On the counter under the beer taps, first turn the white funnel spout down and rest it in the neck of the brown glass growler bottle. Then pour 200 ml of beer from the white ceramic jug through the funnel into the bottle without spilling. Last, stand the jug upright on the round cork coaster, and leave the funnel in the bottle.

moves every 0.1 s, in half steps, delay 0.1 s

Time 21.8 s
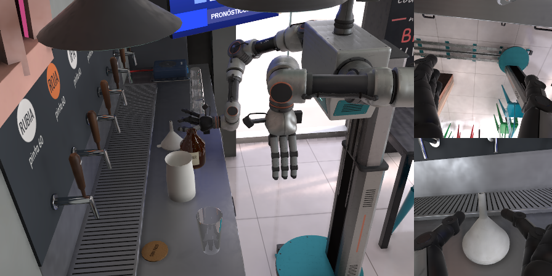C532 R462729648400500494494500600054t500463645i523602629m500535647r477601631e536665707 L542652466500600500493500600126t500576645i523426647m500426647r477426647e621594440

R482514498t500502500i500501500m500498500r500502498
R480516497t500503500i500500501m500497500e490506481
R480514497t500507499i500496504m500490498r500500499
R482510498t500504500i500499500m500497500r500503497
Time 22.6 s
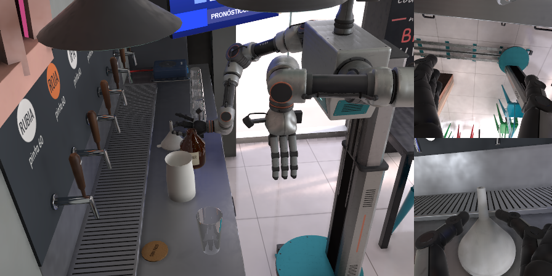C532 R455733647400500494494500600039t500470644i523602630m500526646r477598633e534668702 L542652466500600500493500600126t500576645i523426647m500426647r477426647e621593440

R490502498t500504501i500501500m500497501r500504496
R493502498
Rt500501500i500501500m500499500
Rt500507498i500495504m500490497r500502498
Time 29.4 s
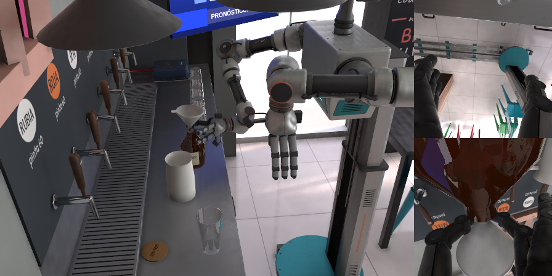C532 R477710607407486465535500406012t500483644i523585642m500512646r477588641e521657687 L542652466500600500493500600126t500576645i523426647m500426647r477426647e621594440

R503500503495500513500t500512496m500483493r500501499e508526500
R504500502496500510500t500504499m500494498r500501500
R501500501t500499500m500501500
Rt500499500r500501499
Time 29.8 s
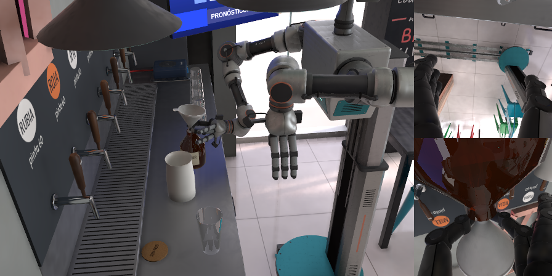C532 R477710607408479466535500406013t500482645i523585642m500513647r477587642e523661687 L542652466500600500493500600126t500576645i523426647m500426647r477426647e621594440

Rt500498500m500501500
Rt500497500m500501500r500499501
Rt500494500i500503498m500507500r500502499
Rt500488500i500509494m500514500r500509494
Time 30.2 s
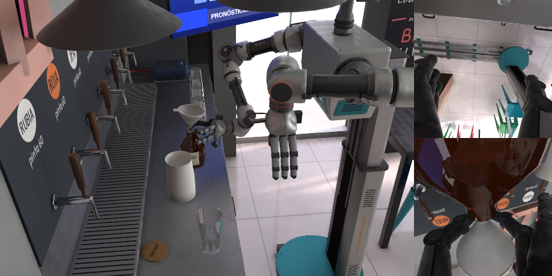C532 R477710607408479466535500406017t500480645i523585642m500515647r477588641e523661687 L542652466500600500493500600126t500576645i523426647m500426647r477426647e621594440

Rt500484500i500510493m500518500r500511492
Rt500485500i500510493m500515500
Ri500509493r500505496
Rt500496500i500508493r500504496
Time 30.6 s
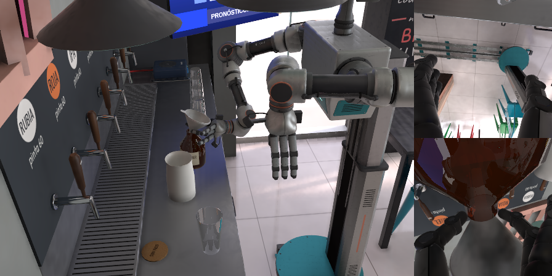C532 R477710607408479466535500406049t500465645i523595635m500532647r477597634e523661687 L542652466500600500493500600126t500576645i523426647m500426647r477426647e621594440

Ri500506495r500504496
Rr500504496
Ri500502498
hold
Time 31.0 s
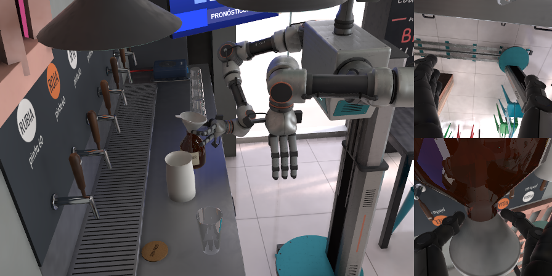C532 R477710607408479466535500406054t500463645i523603629m500535647r477601630e523661687 L542652466500600500493500600126t500576645i523426647m500426647r477426647e621594440

hold
R507500502501500499500e505506511 L497500503506494503500
R517500506i500503498e512512521 L494500508511486506500
R528500512502500496500i500503498e518514530 L488502514520478512500
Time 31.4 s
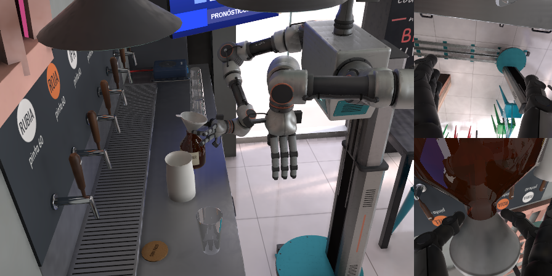C532 R478710608408480466535500406054t500463645i523599633m500535647r477602629e523661688 L541652466498600503489497599126t500576645i523426647m500426647r477426647e621595439

R536500515503500494500i500504496 L483502522529468516500
R541498516503500494500i500502498 L478504526539460518500
R539496515502500496500i500502498 L474504531549454517500e534550489
R531492509500500497500i500502498 L472506532556456513500e537528498
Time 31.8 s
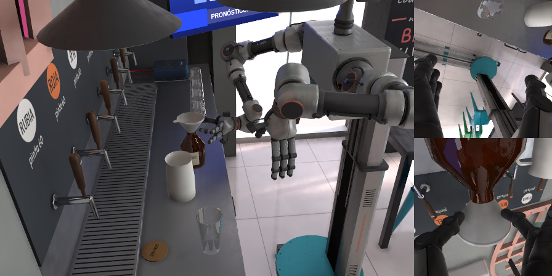C532 R487710611407485466535500406054t500463645i523600631m500535647r477602629e526663694 L537652472483595526465470589126t500576645i523426647m500426647r477426647e626605436

R521486508500500497500i500504497 L472506532562460510500
R507482504 L471508533566464506500
R497482500i500503497 L472510532569468500500
R492484497i500501499 L471512531571472496500
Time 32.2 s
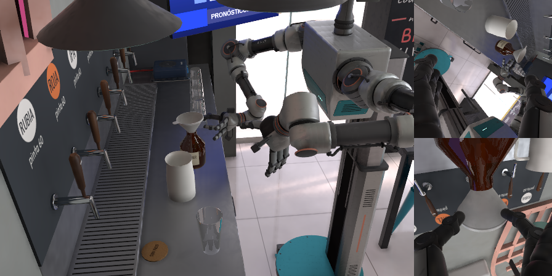C532 R490706612407486466535500406054t500463645i523602629m500535647r477602629e527661697 L530653481467573560445433551126t500576645i523426647m500426647r477426647e632611435

R490486496 L471514531574476493500
R490490496 L471516531574482487500
L471516533574488485500
R506498503 L470516535574492482500
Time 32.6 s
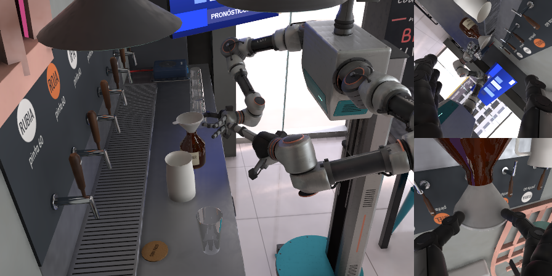C532 R488704611407486466535500406054t500463645i523603629m500535647r477602629e527659697 L524655488460535585434425500126t500576645i523426647m500426647r477426647e631620434

R517500509 L472516535574496479500
R525502523 L472518535574498479500
R532502542 L471518536574498479500
R528502564501500499500e542500567 L472518538573498478500
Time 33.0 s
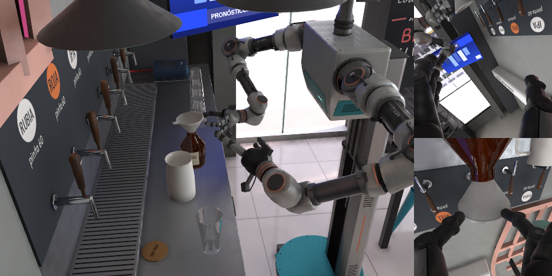C532 R493704615407486466535500406054t500463645i523603629m500535647r477602629e528659699 L517658496460490591422450461126t500576645i523426647m500426647r477426647e621631432

R518502582e555490586 L474518539573498475500
R512500596e569482595 L475518540571498473500
R506500602500500497500e584478599 L474518542571498470500
R505500598e593478594 L474518542570496469500
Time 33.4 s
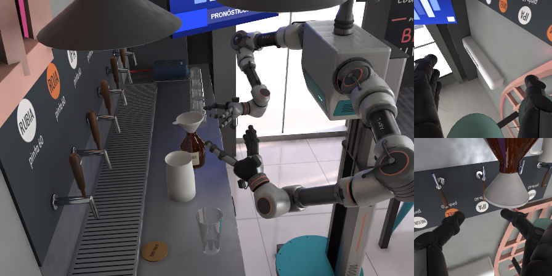C532 R497704634407488466535500406054t500463645i523603629m500535647r477602629e540657717 L511661504453452574417495445126t500576645i523426647m500426647r477426647e609645433

R505498584e590484577 L475518540569496465500
R504500562501500499500e572490552 L474518539566498462500
R502500540 L472518540565500460500
R500500517 L472518540563502456500
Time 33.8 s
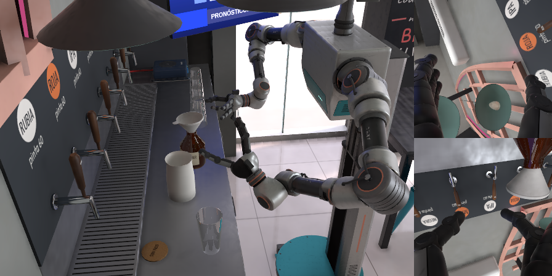C532 R498704651407490466534500406054t500463645i523603629m500535647r477602629e559653733 L505665513436437544424546454126t500576645i523426647m500426647r477426647e600658437

L472518540563506453500
L472520540560508453500
R500500500 L472518540559510452500e466520516
L472518540558514450500e461510518
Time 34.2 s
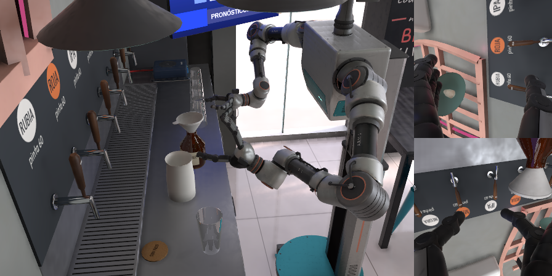C532 R498704652407490466535500406054t500463645i523603629m500535647r477602629e561652735 L498669522416449520447584490126t500576645i523426647m500426647r477426647e593668442

L469522540556516452500e460506516
L467524540559516455500
L467524540562516457500
L465526542565514460500
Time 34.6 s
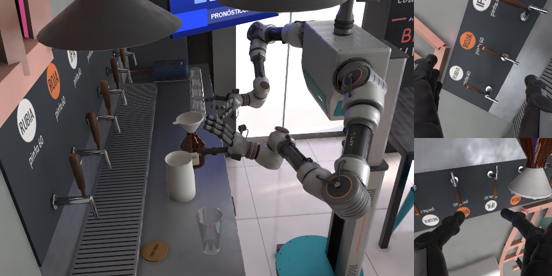C532 R498704652407490466534500406054t500463645i523603629m500535647r477602629e561653735 L491675531404475514482591536126t500576645i523426647m500426647r477426647e584671446

L467528543566512462500
L467530543567512469500
L465532542568512473500
L465534542571514476500
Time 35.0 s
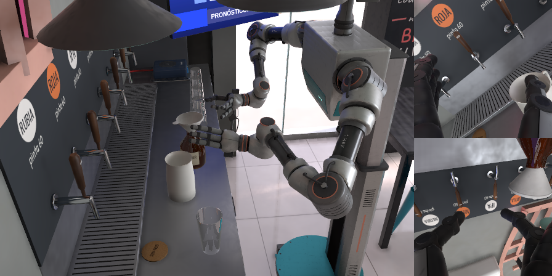C532 R498704652407490466534500406054t500463645i523603629m500535647r477602629e561653735 L484682541401494516509562578126t500576645i523426647m500426647r477426647e576676453

L467534540570514480500
L470530535560510484500
L477526528548508487500
L485518519534508489500
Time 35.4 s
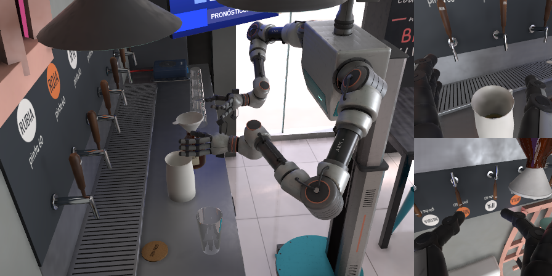C532 R498704652407490466534500406054t500463645i523603629m500535647r477602629e561653735 L477689550403500523523515596126t500576645i523426647m500426647r477426647e573685460

L490512513521504493500
L494506506510502499500
hold
hold
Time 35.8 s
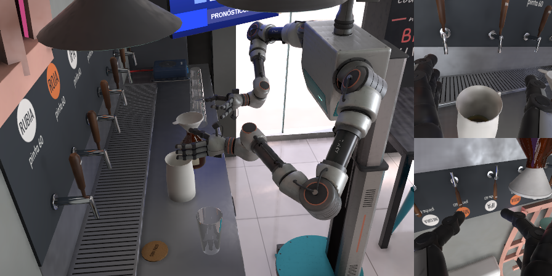C532 R498704652407490466534500406054t500463645i523603629m500535647r477602629e561653735 L475691552404500526526500596126t500576645i523426647m500426647r477426647e573688463

hold
L503514500
L504530499
L506552497
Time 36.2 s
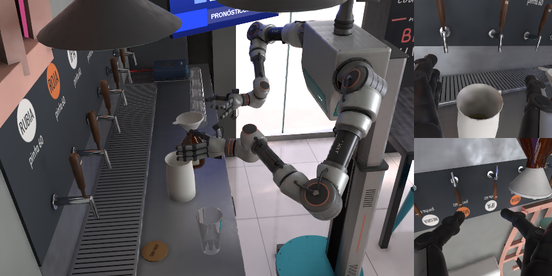C532 R498704652407490466534500406054t500463645i523603629m500535647r477602629e561653735 L475693552404500526526500596126t500576645i523426647m500426647r477426647e574688463

L509572497
L511588497e529534516
L511594497e531536520
L511590497
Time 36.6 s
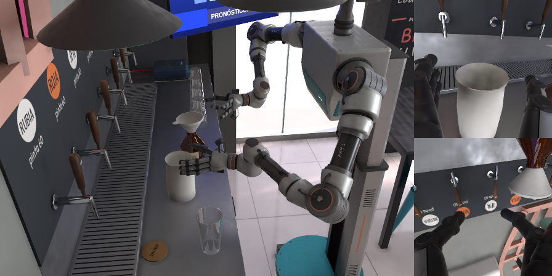C532 R498704652407490466534500406054t500463645i523603629m500535647r477602629e561653735 L477710552404500527527500596126t500576645i523426647m500426647r477426647e580695466

L510580496
L509560497
L506538497
L503516500
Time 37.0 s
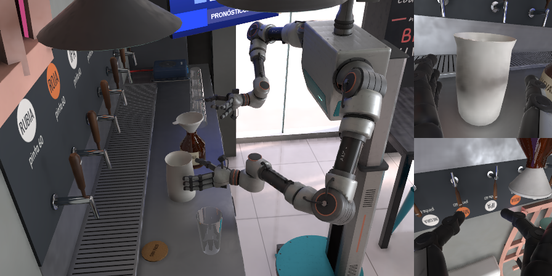C532 R498704652407490466534500406054t500463645i523603629m500535647r477602629e562652735 L479726551404499527527500596126t500576645i523426647m500426647r477426647e586702471

hold
L500500500
hold
L497500500
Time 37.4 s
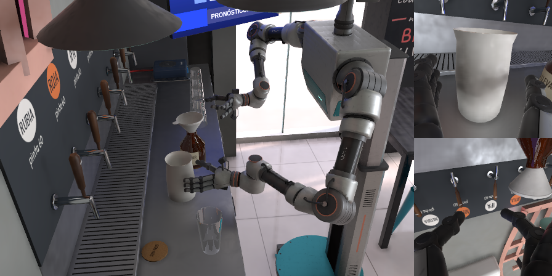C532 R498704652407490466534500406054t500463645i523603629m500535647r477602629e561653735 L479727551404500526526500596126t500576645i523426647m500426647r477426647e587703471

L493504501
L489512503
L480520505
L472526508
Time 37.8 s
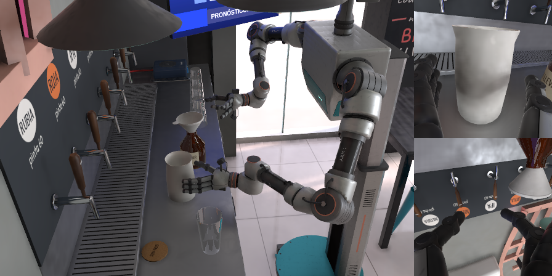C532 R498704652407490466534500406054t500463645i523603629m500535647r477602629e561653735 L477729551404500526526500596126t500576645i523426647m500426647r477426647e586704473

L467528509
L464526509
L467518509
L472512508
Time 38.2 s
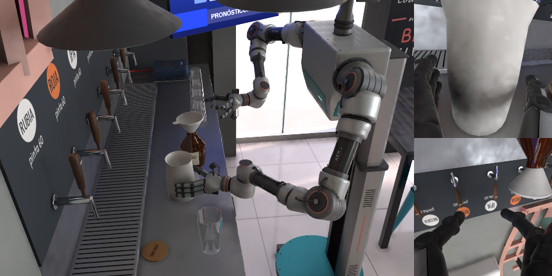C532 R498704652407490466534500406054t500463645i523603629m500535647r477602629e561653735 L469735554404499526526500596126t500576645i523426647m500426647r477426647e583707479

L480508505
L489504503
hold
hold
